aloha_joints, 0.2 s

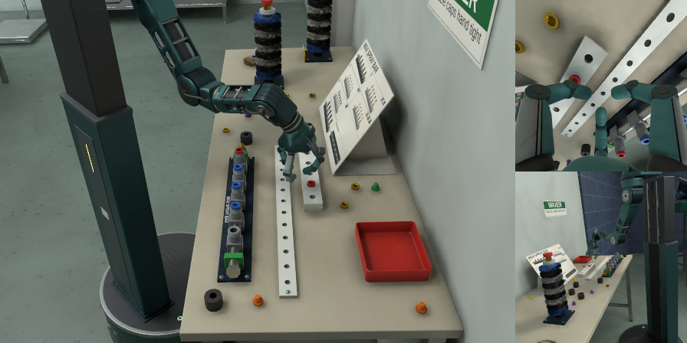R joints 82 28 79 28 -78 135, 196 -487 93, -1 0 -100, -81 59 1, 34, tips 0 -25 137, 22 12 137, -22 13 136. Torso joints 735. Base. Camera -594 -1269 895, 52 63 -58, 75 -66 -3
[1.437, 0.483, 1.378, 0.490, -1.368, 2.355, 0.23, 0.000, -0.025, 0.137, 0.022, 0.012, 0.137, -0.022, 0.013, 0.136, 0.735, 0.000, 0.000, 0.000]

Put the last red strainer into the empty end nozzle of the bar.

[1.347, 0.507, 1.267, 0.462, -1.245, 2.393, 0.23, 0.000, -0.025, 0.137, 0.021, 0.013, 0.137, -0.023, 0.013, 0.136, 0.735, 0.000, 0.000, 0.000]
